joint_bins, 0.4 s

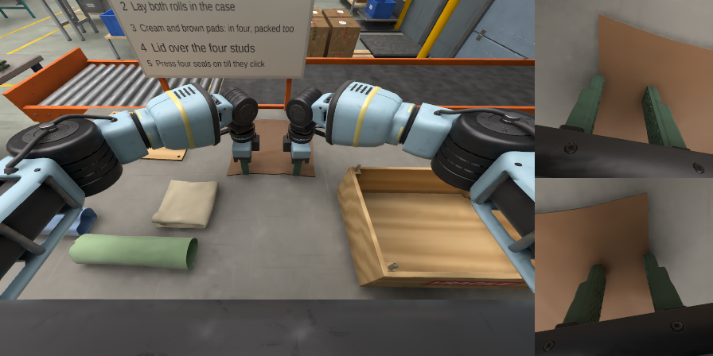R joints 113 16 -98 69 90 -80 -36, 592 -89 16, -2 -1 -100, -100 1 2, 39. L joints 110 12 -92 65 85 -83 -37, 598 67 16, -1 0 -100, 100 -1 -1, 40. Torso joints 385. Base. Head 0 53. Camera 195 0 480, 60 0 -80, 0 -100 0

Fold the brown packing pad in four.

128 128 128 129 127 129 129 78 128 128 128 129 127 129 129 79 128 128 128 128 128 128
